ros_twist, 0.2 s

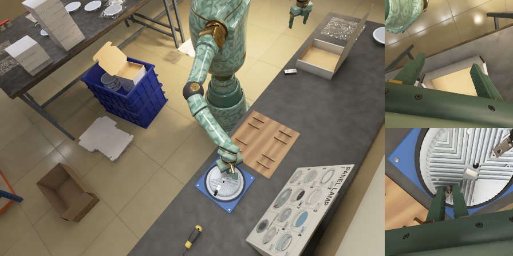R 313 -717 59, 0 -1 -100, -66 -75 1, 14. L 394 279 185, 1 1 -100, 77 64 1, 80. Base. Camera 478 -1096 1087, -35 43 -83, 89 41 -17

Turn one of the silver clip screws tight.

right_twist: {linear: {x: -0.001, y: 0.002, z: -0.001}, angular: {x: 0.00, y: 0.00, z: 0.00}}
right_gripper: {position: 0.009}
left_twist: {linear: {x: 0.000, y: 0.000, z: 0.000}, angular: {x: 0.00, y: 0.00, z: 0.00}}
left_gripper: {position: 0.080}
cmd_vel: {linear: {x: 0.000, y: 0.000}, angular: {z: 0.00}}
